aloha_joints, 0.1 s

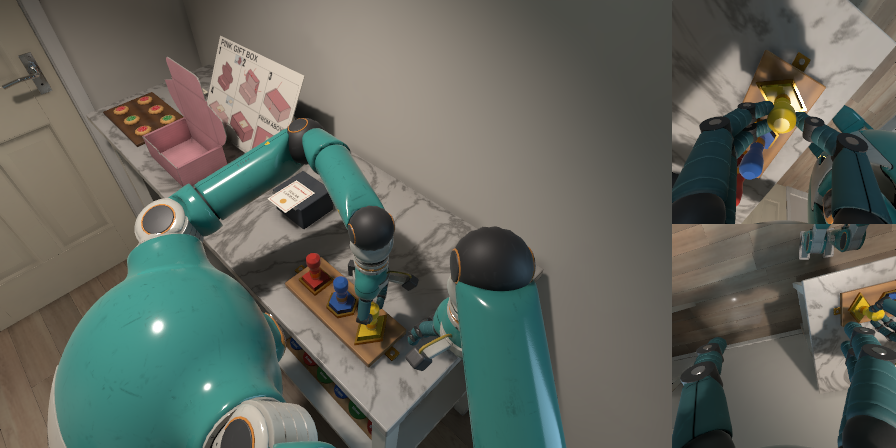R joints 154 99 -82 117 131 -114 -31, 330 -299 1141, 0 0 -100, 0 100 0, 126, tips 0 -75 146, 12 74 147, -12 74 147. L joints 127 34 -70 108 -75 92 -40, 359 -60 962, 0 0 -100, -80 -60 0, 20, tips 0 18 145, 12 -19 146, -12 -19 146. Torso joints 389. Base. Camera 89 -449 1702, 33 61 -72, 85 -52 -6
[2.213, 0.587, -1.228, 1.879, -1.306, 1.612, -0.696, 0.16, 0.000, 0.018, 0.145, 0.012, -0.019, 0.146, -0.012, -0.019, 0.146, 2.690, 1.731, -1.433, 2.045, 2.290, -1.997, -0.542, 1.00, 0.000, -0.075, 0.146, 0.012, 0.074, 0.147, -0.012, 0.074, 0.147, 0.389, 0.000, 0.000, 0.000]

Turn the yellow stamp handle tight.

[2.179, 0.576, -1.191, 1.879, -1.329, 1.649, -1.168, 0.04, 0.000, -0.012, 0.128, 0.012, 0.007, 0.134, -0.012, 0.007, 0.135, 2.693, 1.729, -1.431, 2.041, 2.291, -2.000, -0.541, 1.00, 0.000, -0.075, 0.146, 0.012, 0.074, 0.147, -0.012, 0.074, 0.147, 0.388, 0.000, 0.000, 0.000]
